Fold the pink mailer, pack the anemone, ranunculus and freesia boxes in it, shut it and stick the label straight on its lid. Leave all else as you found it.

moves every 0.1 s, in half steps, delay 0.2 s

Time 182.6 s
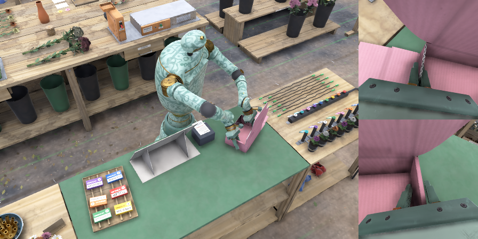C547 R592903562539573444449466421034e536811557 L628907608547583471445502416003e602862696

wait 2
R504522492
R504524492
hold
R504522492496502495500
R504520494502502493500
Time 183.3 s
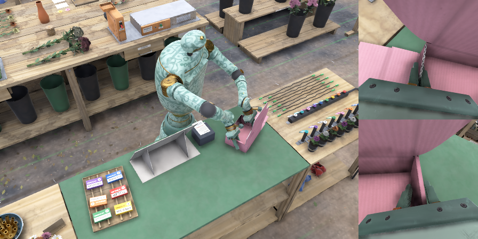C547 R592903562539573445450467420034e536811557 L628907608547583471445502416003e602862696

R503520497510504492505
R504518499520504491500
R502512499528504490500
R500506500533504491500
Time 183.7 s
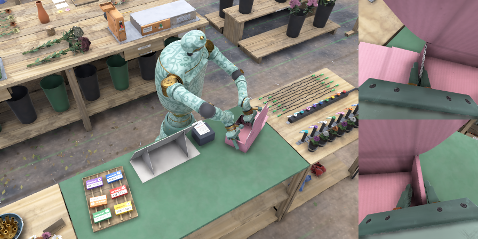C547 R592904563539577450449473419039e532812554 L628907608547583471445502416003e602862696

R499502498531502491500
R500500500525500493500
R501498504517500494500
R503498503509500497500
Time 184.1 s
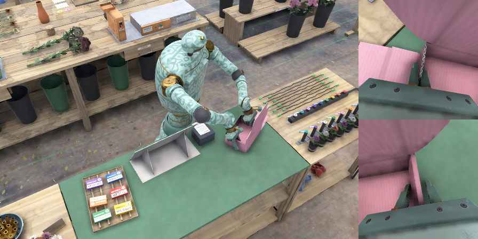C547 R592904564542585467445494416039e523813546 L628907608547583471445502416003e602862697

R502500499
hold
hold
R501502497492500501500
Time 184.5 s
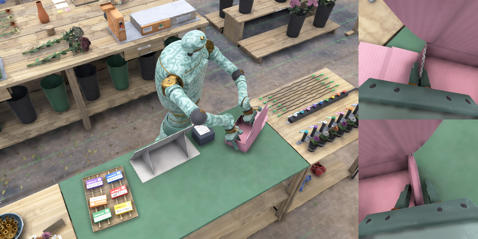C547 R592904564543586472445500416039e521814545 L628907608547583471445502416003e602862697

R503500497482500502506
R505498496474498505500
R507496495468498505506
R506496494463498504500
